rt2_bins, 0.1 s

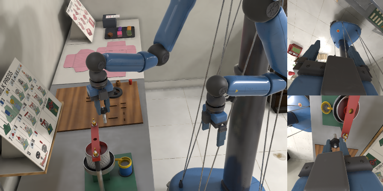R 569 -64 294, 0 -1 -100, 100 5 0, 28. L 220 215 245, 0 0 -100, 0 -100 0, 94. Base. Camera 801 1038 1115, -29 -77 -57, -92 38 -5

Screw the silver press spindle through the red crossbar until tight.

0 139 143 133 128 128 143 209 128 128 128 128 128 128 0 128 128 128
